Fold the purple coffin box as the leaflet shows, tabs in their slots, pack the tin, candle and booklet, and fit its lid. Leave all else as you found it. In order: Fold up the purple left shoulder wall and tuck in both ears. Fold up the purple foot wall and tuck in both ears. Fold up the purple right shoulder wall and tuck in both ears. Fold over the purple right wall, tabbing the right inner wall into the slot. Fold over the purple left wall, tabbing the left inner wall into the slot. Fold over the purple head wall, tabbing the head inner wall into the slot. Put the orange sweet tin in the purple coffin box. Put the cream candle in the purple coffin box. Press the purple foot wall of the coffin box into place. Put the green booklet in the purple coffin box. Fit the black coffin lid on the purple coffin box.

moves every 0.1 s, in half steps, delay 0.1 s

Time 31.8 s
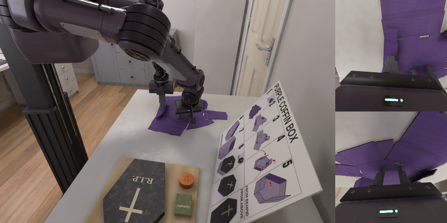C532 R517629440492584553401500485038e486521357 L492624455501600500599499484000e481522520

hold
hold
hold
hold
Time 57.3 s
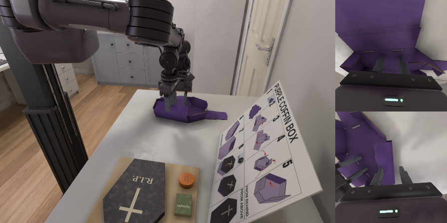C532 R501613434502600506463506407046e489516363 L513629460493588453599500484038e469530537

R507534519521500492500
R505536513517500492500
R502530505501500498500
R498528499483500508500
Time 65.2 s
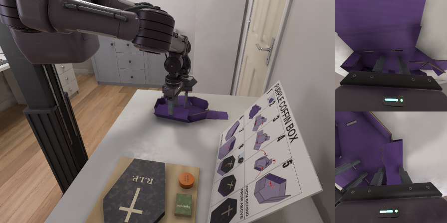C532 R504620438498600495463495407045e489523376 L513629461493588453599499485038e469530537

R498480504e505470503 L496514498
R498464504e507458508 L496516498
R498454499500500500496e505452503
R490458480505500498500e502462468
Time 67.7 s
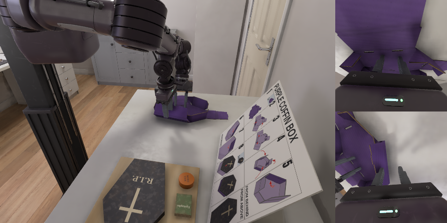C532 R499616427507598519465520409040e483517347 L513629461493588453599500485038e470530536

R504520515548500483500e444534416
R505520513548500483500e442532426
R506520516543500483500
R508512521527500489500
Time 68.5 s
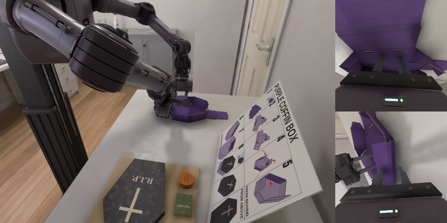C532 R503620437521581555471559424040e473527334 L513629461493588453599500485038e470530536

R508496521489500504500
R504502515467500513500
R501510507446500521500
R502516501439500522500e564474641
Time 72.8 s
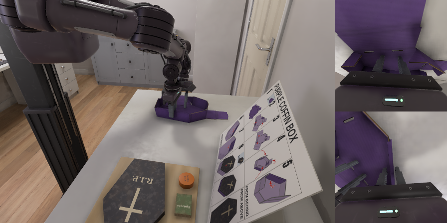C532 R503624438501600501464501407022e489523373 L513629461493588453599500485038e470530536

R499456497 L496482498
R500472500502502501516 L494448504504504497462
R505484503507518503500 L490428526509528491500
R512490508512538508500 L483436554515556483500
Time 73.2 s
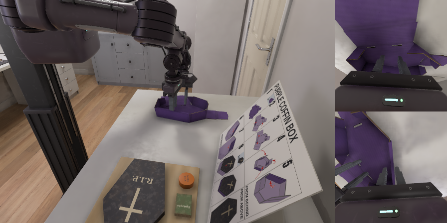C532 R505615439500600504458503409024e489518369 L513620464492590456597497476031e469524540

R520496514519556511500 L482466571519574478500
R529500518524570514500 L481492582524582478500e511448496
R535500519525576516500 L482502584525586476500
R535500519527576517500e485532466 L485504584525586476500
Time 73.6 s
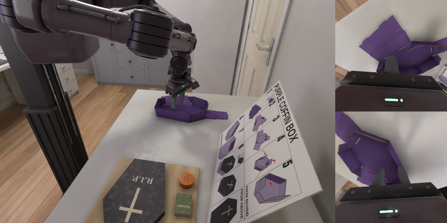C532 R511615443495598522419509442038e487525363 L509616481488597478564490424000e469513541

R533502520528576515500 L486504582525582476500
R533506518526574515500 L486502575522574477500
R534522516524570514500 L490500559517558484500
R531538515521562512500 L493502539511540490500
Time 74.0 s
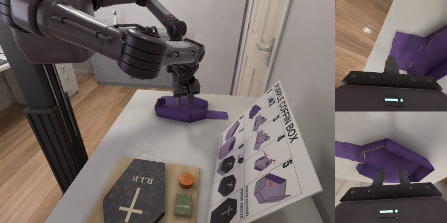C532 R518616447501592540401505490038e483531357 L507617496497600496518497402000e467508544

R518550509513536506500 L498514519505520494500
R506554501504512500500 L498526504
R498546499 L498526499
R496532498 L496522498
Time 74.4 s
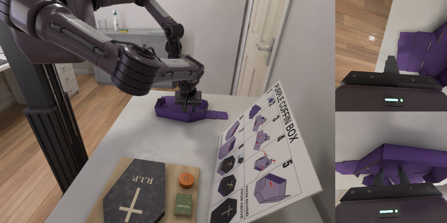C532 R522628448507589546401501514038e479541356 L507621500500600500504500400000e466509545

R496520498 L497514496e505520494
R496516498 L497510496e501520498
L500506500
hold
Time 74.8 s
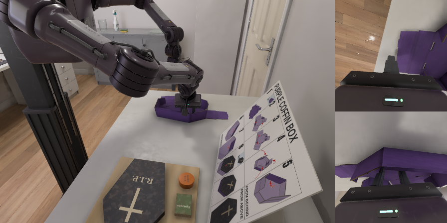C532 R522629448507588547401501514038e479542357 L506624500501600500504500400000e466512545

hold
R496516498
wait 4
L501498498
L502498496
hold
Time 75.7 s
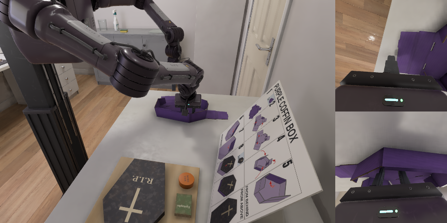C532 R522629448507588547401501514038e479542357 L507624500501600500504500400000e466512545

L500500500
hold
L500502500
L501520498
L501536494
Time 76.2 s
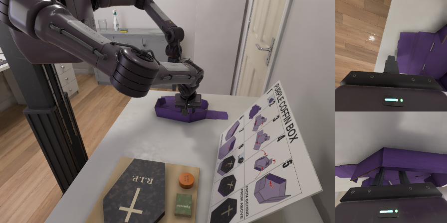C532 R522629448507588547401501514038e479542357 L507624499501600500505500400000e467513544

L502534492502500501500
L501522489
L501510489500500500500
L499504488
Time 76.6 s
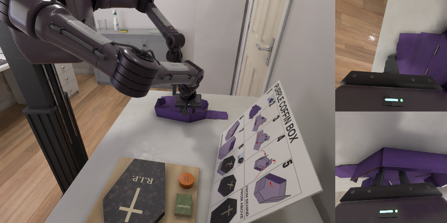C532 R522629448507588547401501514038e479542357 L508631498500600501505501400000e469516542

L499502488
L499498488
L499490488
L500478487
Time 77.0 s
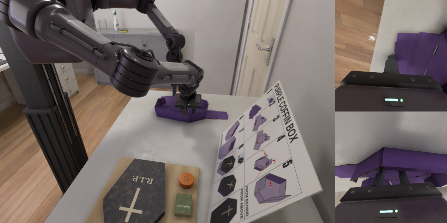C532 R522629448507588546401501514038e479542357 L508631497500600501505501400000e470516541

L500464482
L501454478
L500450471
L501450465
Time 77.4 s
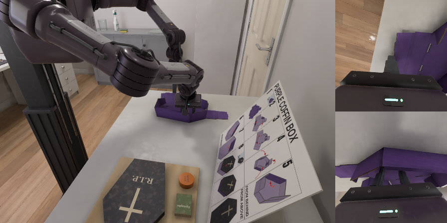C532 R522629448507588546401501514038e479542357 L508623495500600501505501400000e469512542

L502452459
L501462461
L501488489
L498514519
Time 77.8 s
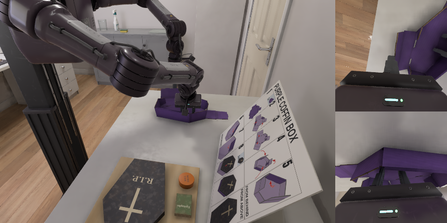C532 R522629448507588547401501514038e479542357 L508614488500600501504501400000e470509540

R496516498498500499500 L497522534
L497526539e490504511
L498546532
L498562523
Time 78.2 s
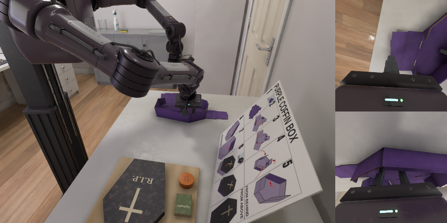C532 R522629448507588547401501514038e479542357 L508620495500600500504500400000e468511543

L498554510
L498534499
L500512491
L501492485
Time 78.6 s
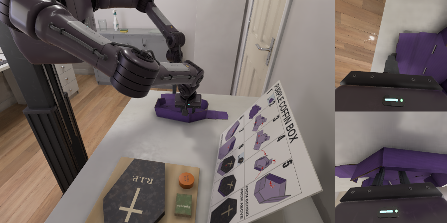C532 R522629448507588547401501514038e479542357 L507630497500600500504500400000e469516541

L500468480
L501452474
L500450467
L501454461498500499540
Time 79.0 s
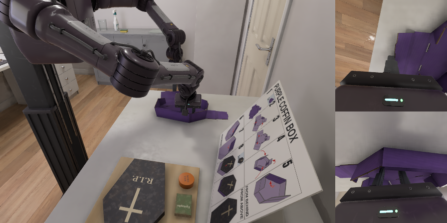C532 R522629448507588547401501514038e479542357 L508624494500600501504501400000e469513541

L501458456500500500540
L502462454500500500540
L503470453500500500540
L502476454497500501540e523488475
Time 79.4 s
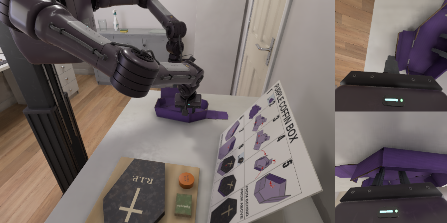C532 R522629448507588547401501514038e479542357 L508614485500600501504501400011e473509538

L503484457498500499528
L503494461498500499500
L502502463494500499500
L501510465489500499500
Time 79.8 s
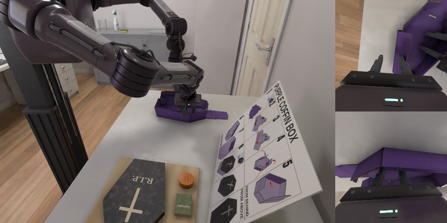C532 R522629448507588547401501514038e479542357 L508611476500600499504499400046e476509533

L501520470483500499500
L502528472478500499500
L502534477478500499500
L500536480480500500500
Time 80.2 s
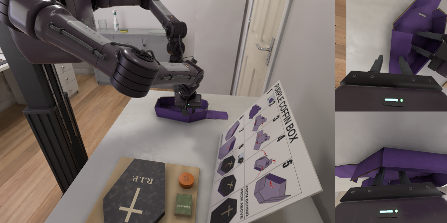C532 R522629448507588547401501514038e479542357 L509615470501599488504488401046e474512535

L501530489498500499500
L498524499517500501500
L498530504530500503500
L499538506532500502461
